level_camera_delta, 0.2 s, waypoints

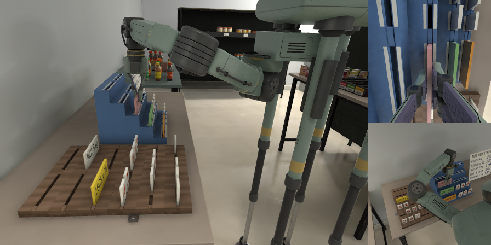R -172 256 872, 0 100 0, 100 0 6, 5. Base. Camera 400, 1 38 92, 100 -3 0

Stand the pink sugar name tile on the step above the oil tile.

R500509500500500500495 B500500500
